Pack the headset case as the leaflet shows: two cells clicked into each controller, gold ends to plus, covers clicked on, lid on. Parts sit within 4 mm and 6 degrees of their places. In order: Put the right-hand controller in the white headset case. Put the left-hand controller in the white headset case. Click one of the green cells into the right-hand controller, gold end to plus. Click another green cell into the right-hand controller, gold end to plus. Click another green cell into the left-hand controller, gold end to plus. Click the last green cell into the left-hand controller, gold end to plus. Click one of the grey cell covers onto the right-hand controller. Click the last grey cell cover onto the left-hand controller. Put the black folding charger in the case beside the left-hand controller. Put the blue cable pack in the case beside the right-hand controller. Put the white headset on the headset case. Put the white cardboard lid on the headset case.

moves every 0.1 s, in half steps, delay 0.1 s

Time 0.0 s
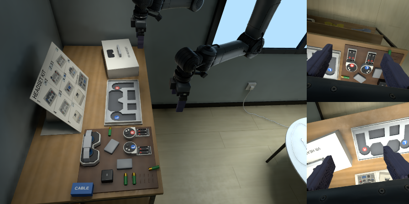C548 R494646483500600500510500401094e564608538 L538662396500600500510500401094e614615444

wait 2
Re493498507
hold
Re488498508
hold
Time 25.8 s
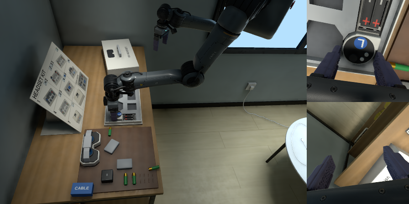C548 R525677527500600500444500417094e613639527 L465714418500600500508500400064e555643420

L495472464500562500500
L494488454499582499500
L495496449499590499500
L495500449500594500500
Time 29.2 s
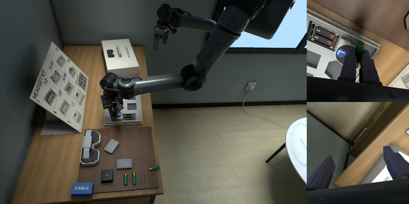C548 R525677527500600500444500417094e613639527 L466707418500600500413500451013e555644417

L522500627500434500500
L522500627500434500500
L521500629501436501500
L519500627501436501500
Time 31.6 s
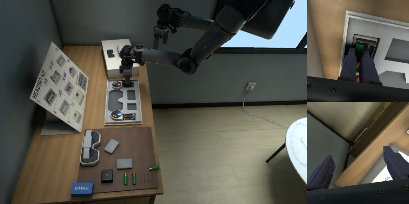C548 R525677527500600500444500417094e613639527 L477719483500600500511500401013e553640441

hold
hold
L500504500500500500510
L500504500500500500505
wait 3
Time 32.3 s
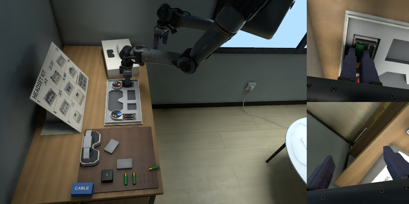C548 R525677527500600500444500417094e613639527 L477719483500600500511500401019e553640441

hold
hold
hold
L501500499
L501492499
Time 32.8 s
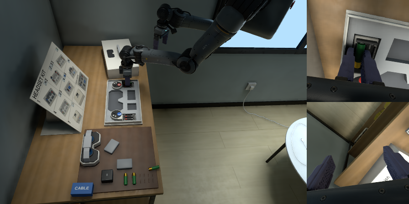C548 R525677527500600500444500417094e613639527 L477719483500600500511500401018e553640441

L501484499
L500480500
L500484500500500500482
hold
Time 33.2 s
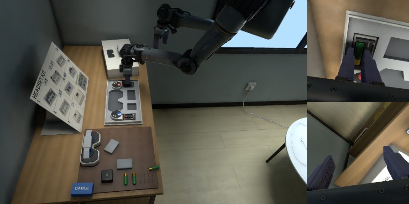C548 R525677527500600500444500417094e613639527 L477715483500600500511500401018e554641440

hold
L500500500
hold
hold
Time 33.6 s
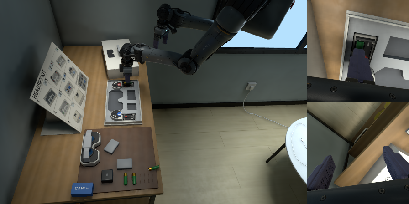C548 R525677527500600500444500417094e613639527 L477715483500600500511500401000e554641440

L500504500
L500512500
L500516500
L500516500
L500516500
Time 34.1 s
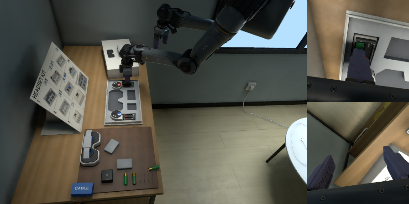C548 R525677527500600500444500417094e613639527 L477717483500600500511500401000e554640440

hold
hold
L501496499
L502480493
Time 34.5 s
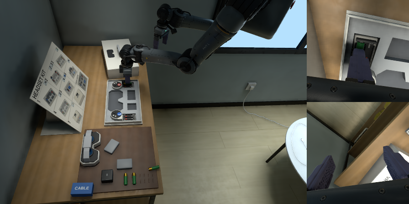C548 R525677527500600500444500417094e613639527 L477717483500600500511500401000e554640440

L507468472
L516468443500498500500
L528480408500496500500
L535490383500494500526
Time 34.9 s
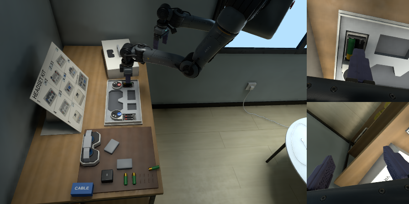C548 R525677527500600500444500417094e613639527 L480711474500600500512500401000e561644431

L540498371499494499500
L539500369499494499500
L539500372500494500500
L539500372500494500500
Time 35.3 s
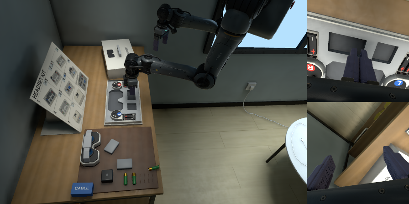C548 R525677527500600500444500417094e613639527 L488710446500600500516500401020e577647421

L539502372
L536502372499496499500
L536500372499494499500
L537500373499494501500
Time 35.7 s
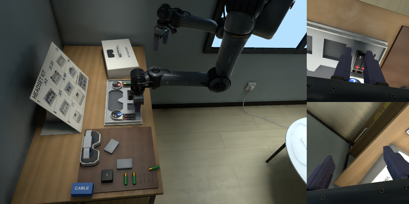C548 R525677527500600500444500417094e613639527 L497710417500600501520501402026e587647420

L537500373499494501500
L539502372499494499500
L537500373499494499500
L536500372500494500500
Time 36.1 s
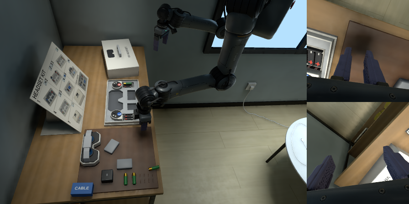C548 R525677527500600500444500417094e613639527 L506710388500600501524501403026e588647423

L536500372499494501500
L536502375497494500500
L532506386499494499500
L527510401
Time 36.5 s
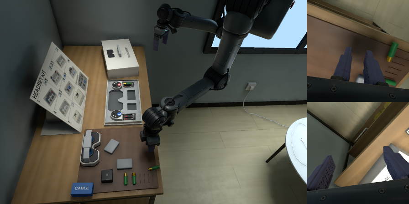C548 R525677527500600500444500417094e613639527 L514711360500600500529500404026e580647419

L518512430499496501500
L511512461
L505510485
L502506496499500499500
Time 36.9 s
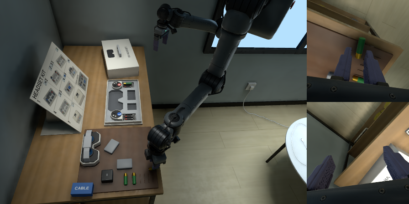C548 R525677527500600500444500417094e613639527 L518713347500600500531501405026e576647415

L500504500
hold
hold
L500516500
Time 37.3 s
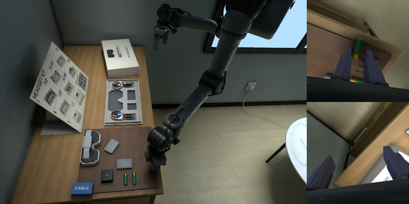C548 R525677527500600500444500417094e613639527 L518714347500600500531500405026e576647415

L500532500500498500500
L499534501
L499528501500500500474
L500516500
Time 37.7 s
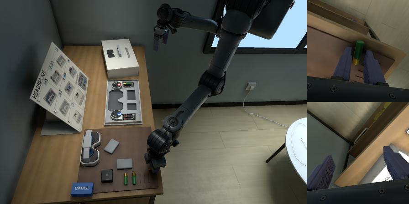C548 R525677527500600500444500417094e613639527 L518720347500600500532500405026e576647414

L500504500500502500500
hold
hold
hold
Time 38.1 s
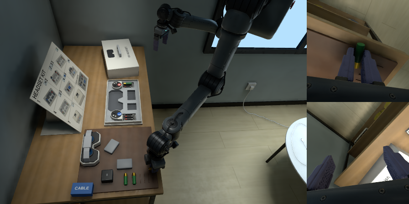C548 R525677527500600500444500417094e613639527 L518721347500600500531500405013e576647414

hold
hold
L500484500
L497466505
L490450531501502501500
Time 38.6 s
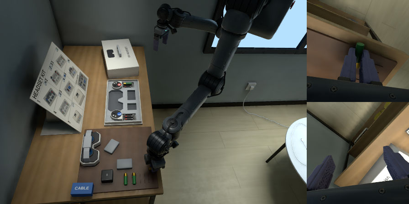C548 R525677527500600500444500417094e613639527 L518719347500600500531500405013e576647414

L481444563504504502500
L472456595506504500500
L468474614507504499500
L464490623508506501500
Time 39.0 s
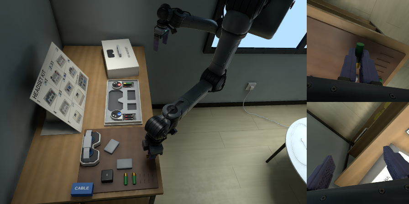C548 R525677527500600500444500417094e613639527 L513708363499600503528503404013e581647423

L463498624508506501500
L463500624508506501500
L463498624508506501500
L463500624508504501500
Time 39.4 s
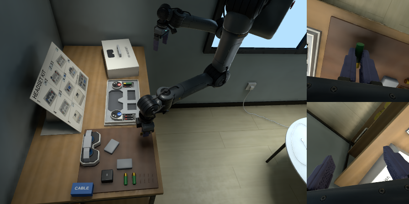C548 R525677527500600500444500417094e613639527 L504708391499600508524508403013e585647429

L463500624508504503500
L463500624508506503500
L461500625507506502500
L462498622507506502500
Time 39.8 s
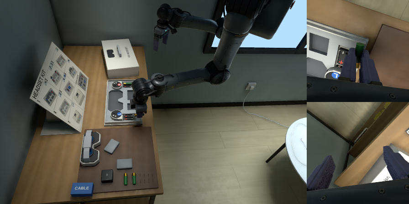C548 R525677527500600500444500417094e613639527 L496708419499599514520514403013e584646432

L462498622508506503500
L463500624510506502500
L463500624508506501500
L462500622507504502500
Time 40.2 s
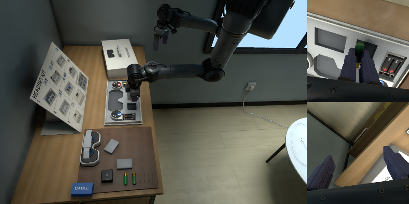C548 R525677527500600500444500417094e613639527 L488708446498598520515520403013e577645437

L462502620505504503500
L468504609507504502500
L473508590507504502500
L482512561
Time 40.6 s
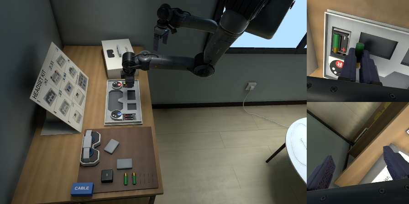C548 R525677527500600500444500417094e613639527 L480708472498597524512524404013e568643444

L491512532503502503500
L497508511
L500506503
hold
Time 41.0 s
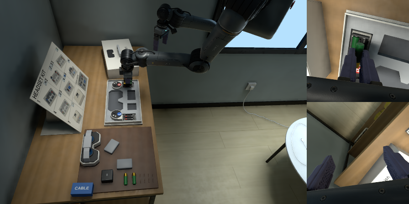C548 R525677527500600500444500417094e613639527 L478711478497597526510526404013e567642446

hold
L500500500
hold
L500502500
L499516499
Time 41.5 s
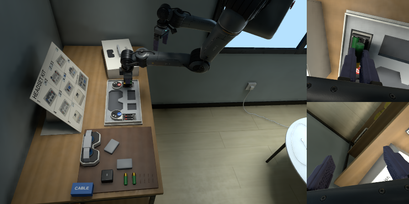C548 R525677527500600500444500417094e613639527 L478711478497597526510526404013e567642446

L499532499500498500500
L500534500
L500526500500498500500
L500512500
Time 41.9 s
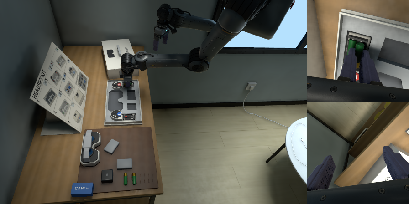C548 R525677527500600500444500417094e613639527 L478718478497597526512526404013e565641446

L500502500
hold
hold
L500500500500500500510
L500500500500500500505
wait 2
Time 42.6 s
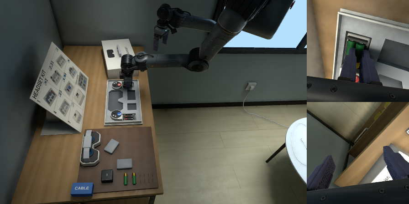C548 R525677527500600500444500417094e613639527 L478718478497597526512526404018e565641446

hold
hold
L500494497499500499500
L500484494497500500500
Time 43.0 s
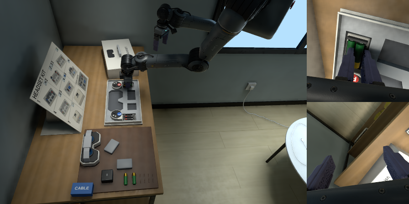C548 R525677527500600500444500417094e613639527 L478718478497597525512526404018e565642446

L499480496489500499500
L500486500473500497500
L498492504466500495500
L499496501472500495500
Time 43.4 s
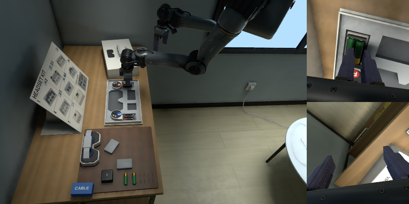C548 R525677527500600500444500417094e613639527 L478714478499600509512509401018e560642440

L500498500482500497482
hold
L500500500497500500500
hold
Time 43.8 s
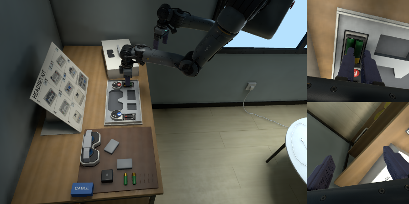C548 R525677527500600500444500417094e613639527 L478714478500600500512500401015e556642438

hold
hold
L500504500
L500514500
